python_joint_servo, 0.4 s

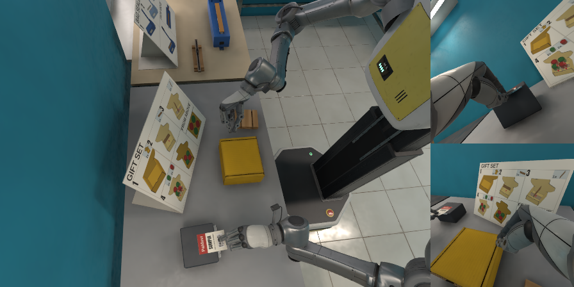R joints 26 43 -59 119 12 -49 95, 550 -48 929, 0 61 -79, 100 0 0, 0, tips 17 43 134, 19 56 136, 7 47 74, -11 45 65. L joints 11 49 -51 85 -79 -47 135, 628 331 882, 80 5 -60, -60 -4 -80, 0, tips 18 -46 133, 18 -59 135, 7 -48 68, -11 -47 61. Torso joints 833. Base. Camera 708 416 1734, -10 -45 -89, -99 12 5
right.servo_j([0.451, 0.751, -1.038, 2.074, 0.202, -0.847, 1.650])
right.gripper.move(0.000)
right.move_thumb(0.017, 0.043, 0.134)
right.move_index(0.019, 0.056, 0.136)
right.move_middle(0.007, 0.047, 0.074)
right.move_ring(-0.011, 0.045, 0.065)
left.servo_j([0.189, 0.863, -0.885, 1.485, -1.375, -0.826, 2.363])
left.gripper.move(0.000)
left.move_thumb(0.018, -0.046, 0.133)
left.move_index(0.018, -0.059, 0.135)
left.move_middle(0.007, -0.048, 0.068)
left.move_ring(-0.011, -0.047, 0.061)
torso.move(0.833)
base.move(0.000, 0.000, 0.000)

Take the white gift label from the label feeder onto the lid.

right.servo_j([0.450, 0.751, -1.038, 2.077, 0.200, -0.849, 1.650])
right.move_thumb(0.018, 0.046, 0.132)
right.move_index(0.020, 0.053, 0.135)
right.move_ring(-0.011, 0.044, 0.066)
left.servo_j([0.174, 0.890, -0.861, 1.563, -1.315, -0.817, 2.288])
left.move_thumb(0.021, -0.063, 0.126)
left.move_index(0.021, -0.040, 0.127)
left.move_ring(-0.011, -0.047, 0.060)
